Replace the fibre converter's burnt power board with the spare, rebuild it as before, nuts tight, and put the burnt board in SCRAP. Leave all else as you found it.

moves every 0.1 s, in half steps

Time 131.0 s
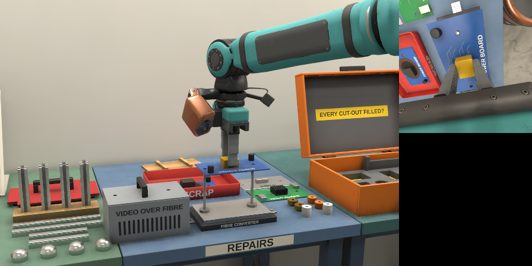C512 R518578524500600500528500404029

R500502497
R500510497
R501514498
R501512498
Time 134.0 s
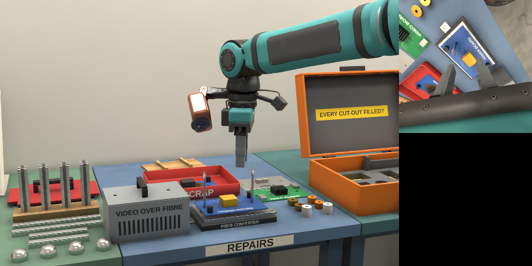C512 R527578524500600500475500403040

R628504505500580500500
R631522505500580500500
R630534504501580498500
R624546504501580498500
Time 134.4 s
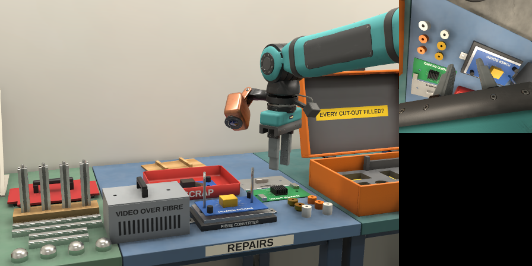C512 R547581525499600500438499422040

R610566503501580498500
R590586502501578498500
R557592500501568498500
R528586500501552498500
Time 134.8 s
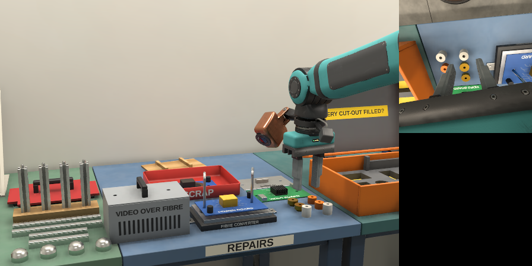C512 R563595526499600500408499462040

R508558499501532498500
hold
hold
hold
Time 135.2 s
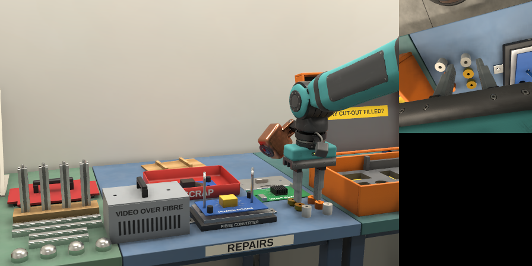C512 R564601526500600500404500471040

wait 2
R501516498
R500534500
R501542498
R501536498
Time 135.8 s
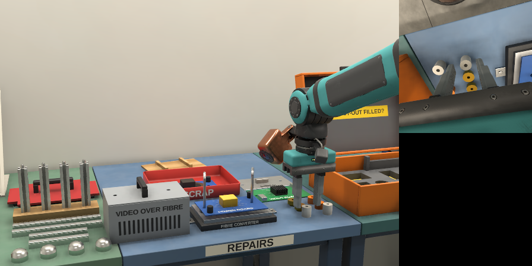C512 R564606526500600500404500471040

R500520497
hold
hold
hold
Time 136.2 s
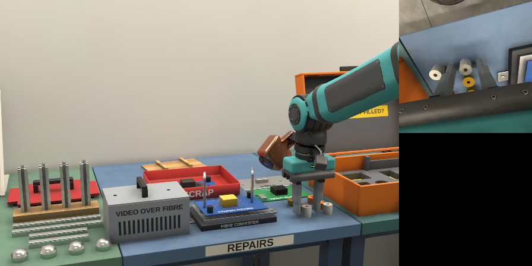C512 R564608526500600500404500471040

R501498498500500500460
hold
hold
hold
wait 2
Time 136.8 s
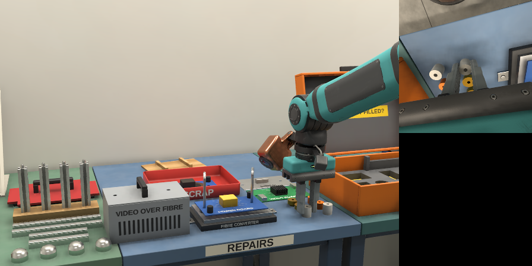C512 R564608526500600500404500471021

R497470500
R490438500
R467406502
R445394501
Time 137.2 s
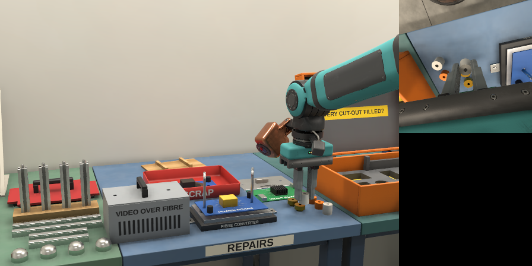C512 R562600526500600500404500471021

R419394503
R404400506
R393408507
R391420506
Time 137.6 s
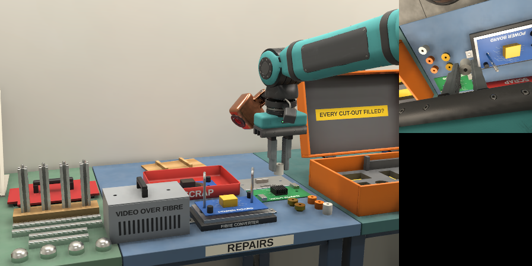C512 R544581527500600500404501471021

R405452505
R425484503
R455504501
hold
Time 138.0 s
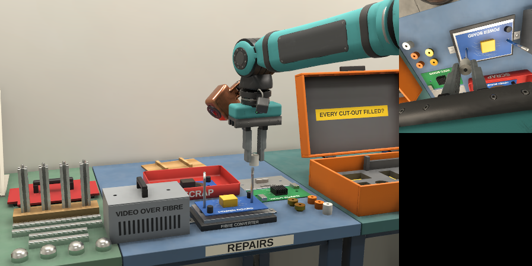C512 R532578528500600500404500471021

R496500499
hold
hold
R501500498
R501504498
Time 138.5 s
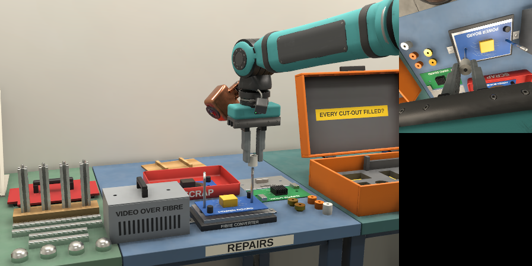C512 R532578528500600500404500471021

R501510498
R501516498
hold
R501506498
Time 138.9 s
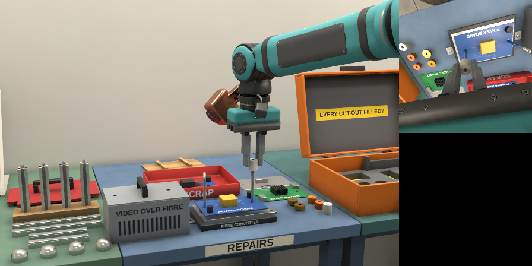C512 R532581528500600500404500471021

hold
hold
R501526498
R501556498
R501582498
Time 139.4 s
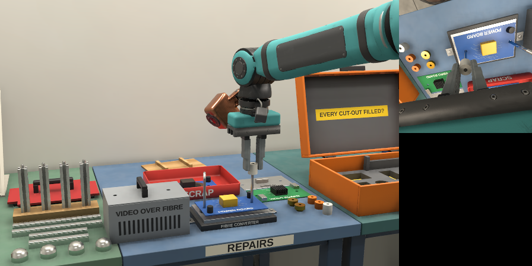C512 R532585528500600500404500471021

R501588498
R501576498
R501560498
R501534498
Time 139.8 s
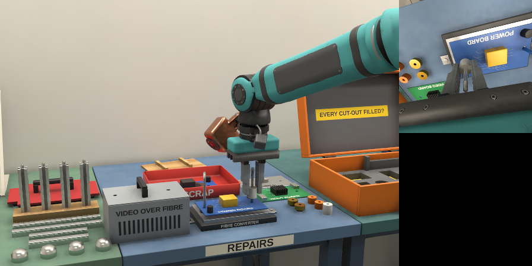C512 R532599528500600500404500471021

R501514498500500500519
hold
hold
hold
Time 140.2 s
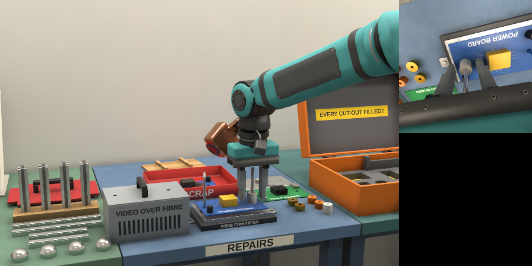C512 R532601528500600500404500471040

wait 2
R501466498
R501432498
R501394498
R506382499
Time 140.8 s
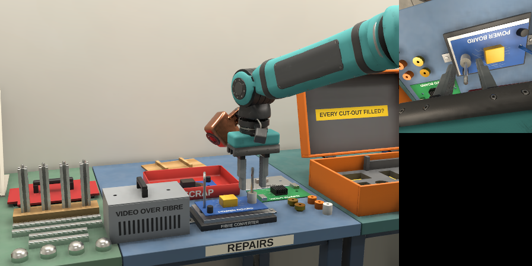C512 R532592528500600500404500471040

R537402499
R572438500
R605490502
R620528503
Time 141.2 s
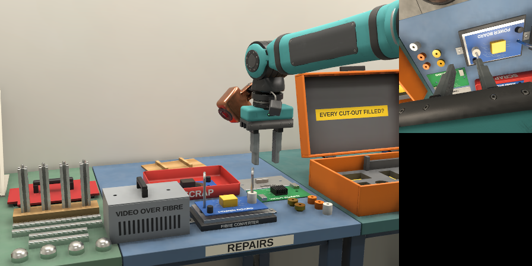C512 R542579528500600500404500471040

R625554502
R625564502
R624566501
R619568500
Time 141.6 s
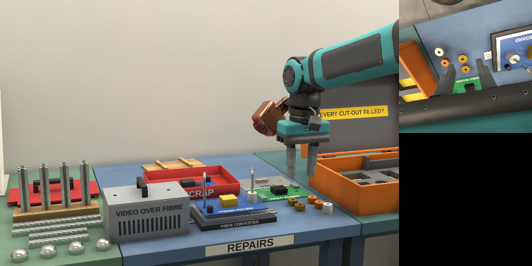C512 R563589529499600500404499471040

R598568501
R571566499
R540546499
hold
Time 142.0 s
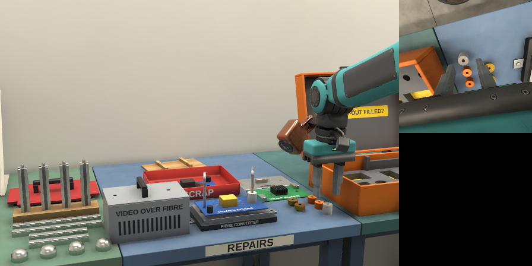C512 R576600529500600500404499471040

hold
hold
hold
R498516499
R498532499
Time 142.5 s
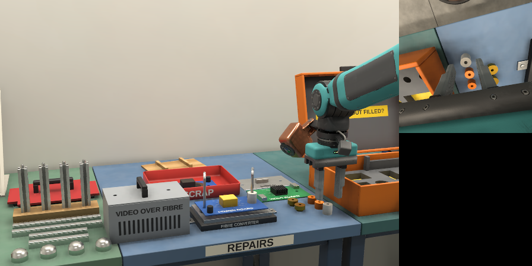C512 R577602529500600500404500471040

R498542499
R501536498
hold
R501508498
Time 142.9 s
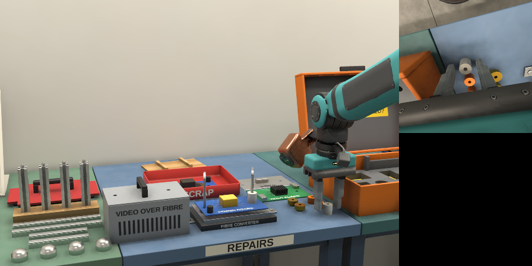C512 R577608530500600500404500471040

hold
R500500497500500500460
hold
hold
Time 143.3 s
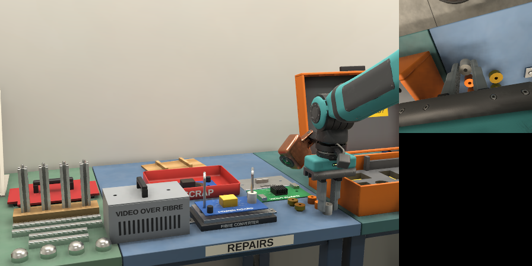C512 R577609529500600500404500471021

hold
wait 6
R498468499
R498436499
R498398499
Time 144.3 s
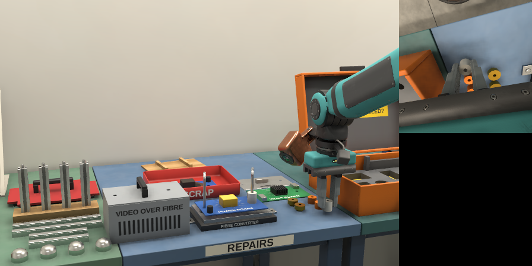C512 R577605530500600500404500471021

R493378496
R465378495
R434392489
R398424485
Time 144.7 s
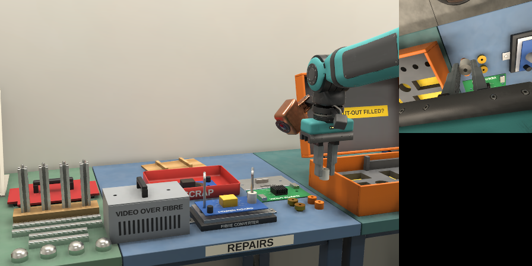C512 R572585529500600500404500471021

R378450482
R366470480
R363478480
R362480479
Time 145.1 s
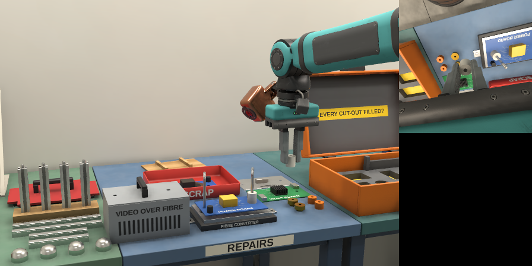C512 R553578527501600500404501471021

R362482479
R360484480
R360484480
R359488479
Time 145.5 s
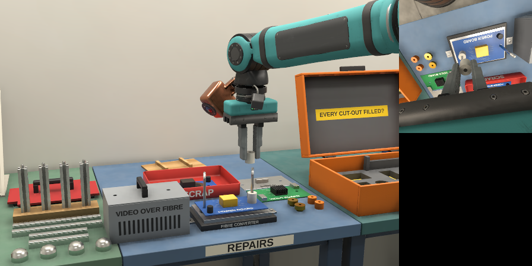C512 R527575523501600500404501471021

R364492479
R388514482
R419530488
R454530493
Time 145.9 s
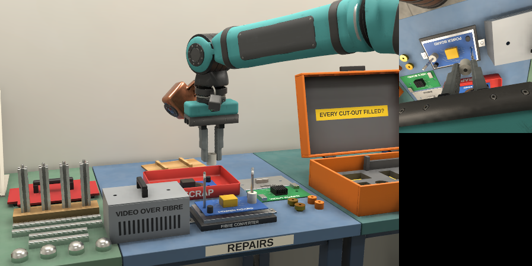C512 R506576520501600500404501471021

hold
hold
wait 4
R503498500
hold
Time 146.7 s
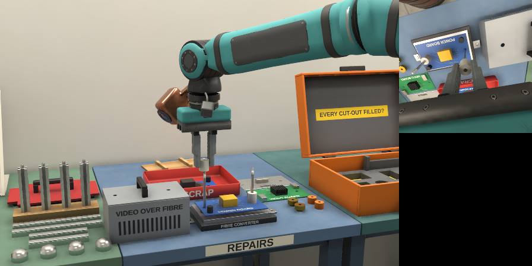C512 R504578520500600500404500471021

hold
R503500500
R504502498
R504510498
R503514497
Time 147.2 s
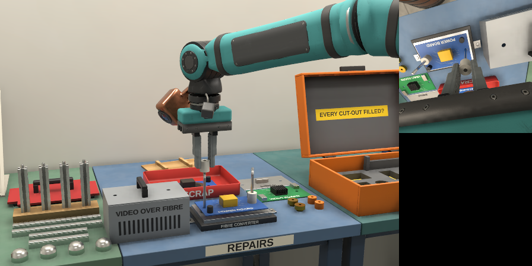C512 R504579520500600500404500471021

R501512498
hold
hold
hold
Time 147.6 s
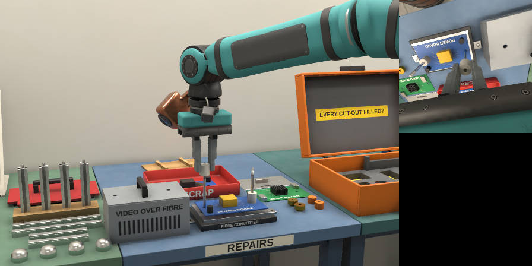C512 R504581520500600500404500471021

R503526500
R503556500
R501582498
R501594498
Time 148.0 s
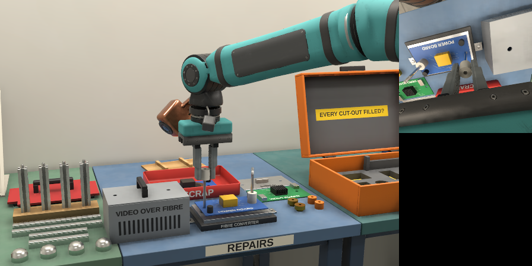C512 R504589520500600500404500471021

R500602500
R501566498
R501532498
R503512497502500501519
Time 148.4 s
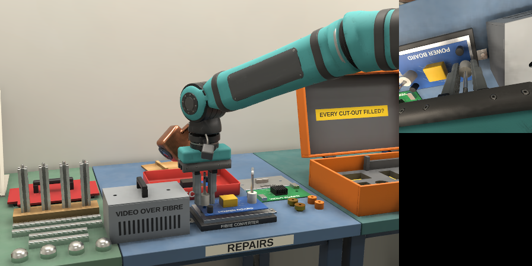C512 R504601520500600500404500471023

hold
hold
hold
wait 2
R502466501
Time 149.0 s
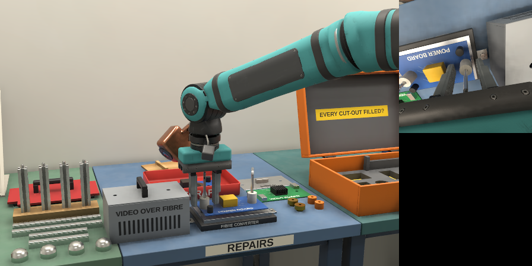C512 R504601520500600500404500471040

R502430501
R501392498
R506380502
R520402529
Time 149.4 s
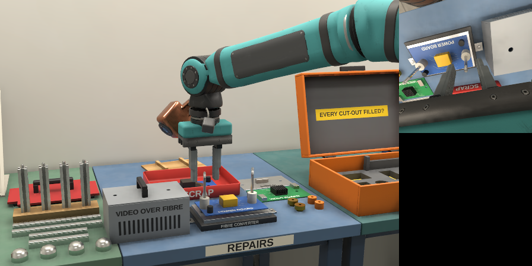C512 R504584520500600500404500471040

R540438562500500500514
R557482588
R565512600
R568530603
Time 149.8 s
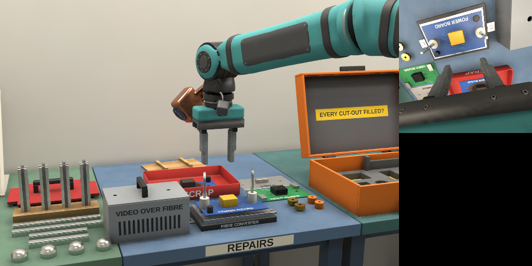C512 R513581535500600500404500471054

R568538603
R568538603
R569538604
R569538604
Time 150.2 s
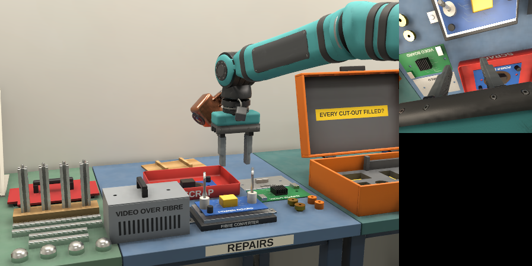C512 R525588553500600500404499471054

R568538606
R567538605
R567538605
R566538602
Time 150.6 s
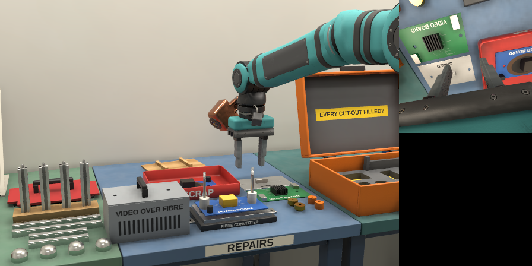C512 R536594571500600500404499471054

R565540598
R551544579
R538546555
R520534529
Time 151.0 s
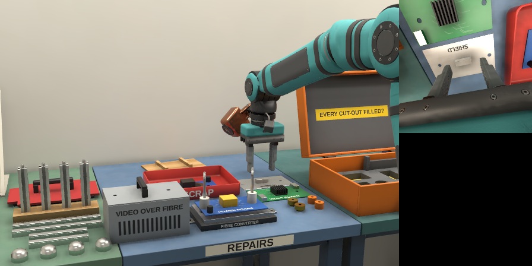C512 R545602584500600500404500471054

hold
hold
R500498497
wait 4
R498498496
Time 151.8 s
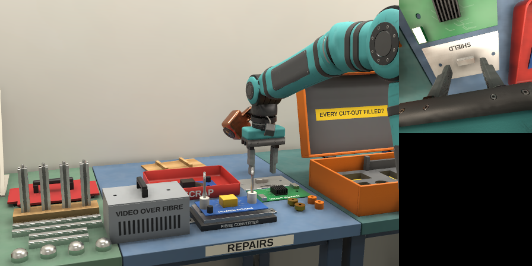C512 R545604585500600500404500471054

hold
hold
hold
R498512499
R498524499
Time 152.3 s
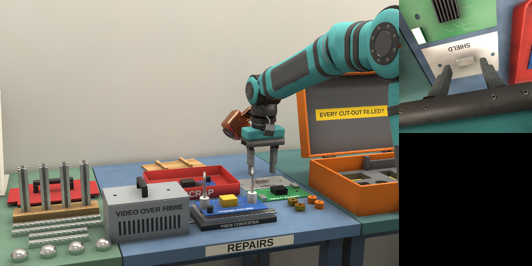C512 R545604585500600500404500471054

R498532499
R501528498
R501516498
hold
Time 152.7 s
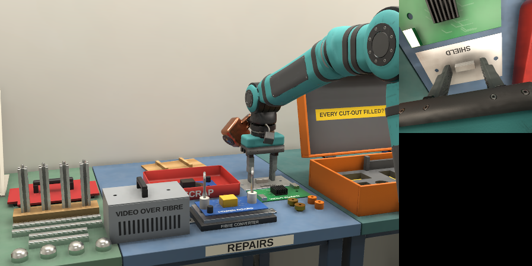C512 R545609585500600500404500471054

hold
R500498497500500500460
R500498497500500500460
R500498497500500500460
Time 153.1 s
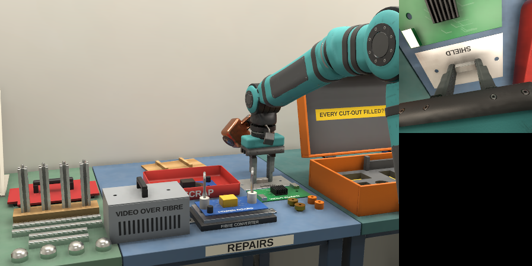C512 R545610585500600500404500471035

R501498498500500500490
R501498498500500500490
R500498500500500500490
hold
hold
R500498497
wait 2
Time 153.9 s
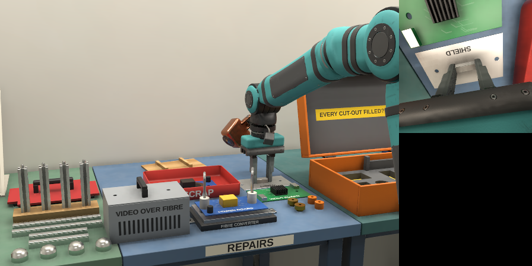C512 R545610585500600500404500471035

R499470494
R495442488
R485414464
R473406439
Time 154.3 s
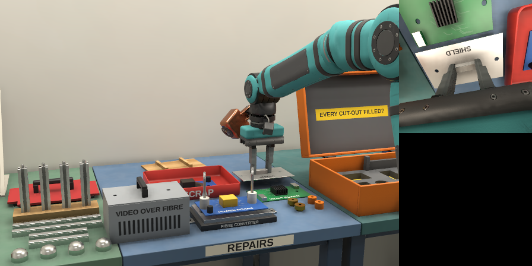C512 R544601582500600500404500471035

R462414411
R456426396
R453440388
R451444387
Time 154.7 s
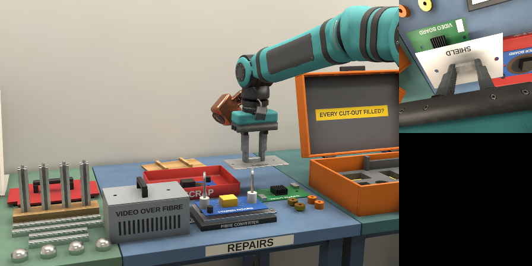C512 R536588565500600501404500471035

R450448385
R448448384
R449448383
R451448384
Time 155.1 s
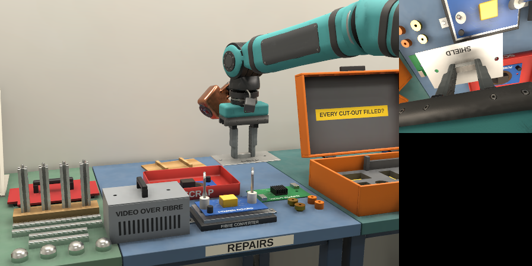C512 R527580545500600501404500471035

R449454383
R451466387
R459498406
R472524433
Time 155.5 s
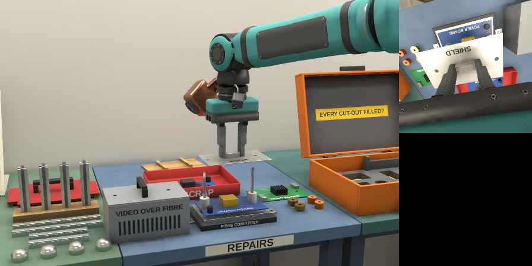C512 R519576527500600501404500471035

R485530464
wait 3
R501498498
hold
hold
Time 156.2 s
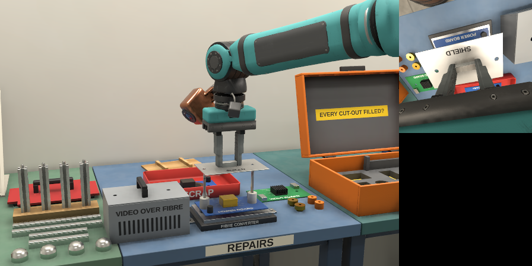C512 R518579524500600500404500471035

hold
R503498500
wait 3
R503500497
R501504496
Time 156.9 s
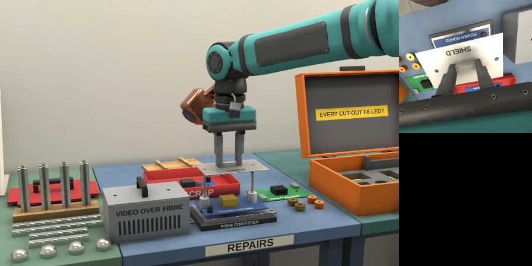C512 R518580524500600500404500471035

R501510496
R501514498
R501512498
hold
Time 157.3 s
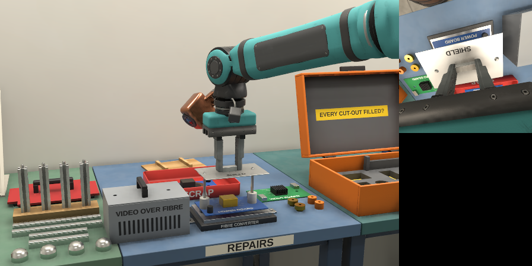C512 R518582524500600500404500471035

hold
hold
R501518498
R501538498
R501558498
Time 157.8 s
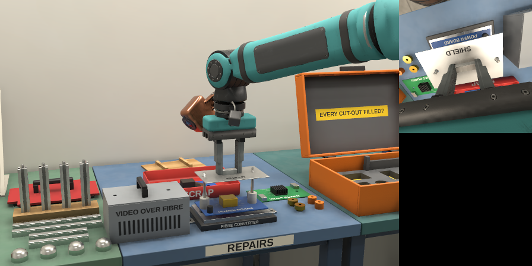C512 R518585524500600500404500471035

R501560498
R501552498
R501538498
R501520498
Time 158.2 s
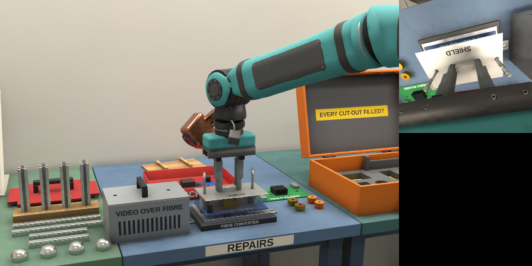C512 R518595524500600500404500471035

R501508498500500500519
hold
hold
hold
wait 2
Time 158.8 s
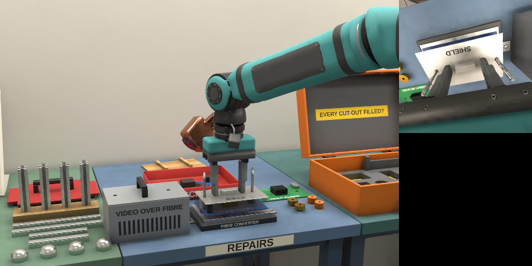C512 R518596524500600500404500471054

R503468500
R504436501
R515406504
R532400511500500500486
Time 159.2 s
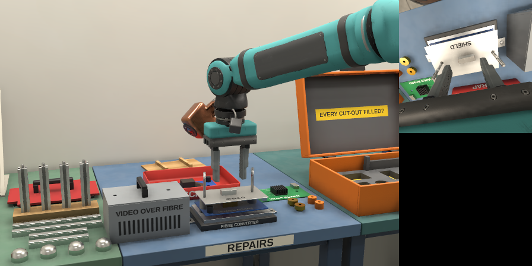C512 R519586524500600500404500471053

R563422524
R593452538
R612482546
R620496550
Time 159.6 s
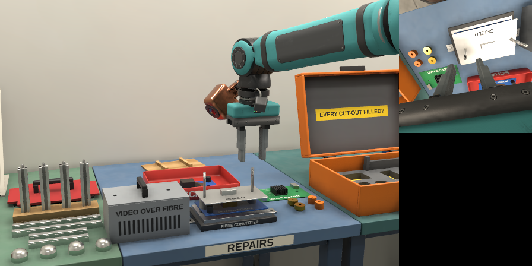C512 R534578531500600500404500471040

R621502548
R623504550
R623506550
R621512548
